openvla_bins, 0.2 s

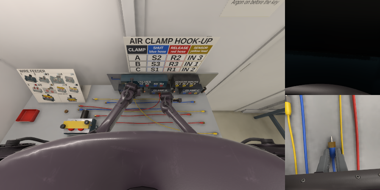R 222 112 814, 30 47 83, 0 87 -49, 12. L -70 4 822, 0 23 97, 100 0 0, 22. Base. Head 0 60. Camera 778, 0 -50 -87

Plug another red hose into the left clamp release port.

128 128 128 128 128 128 0 127 128 128 128 128 128 52 128 128 128 128 128
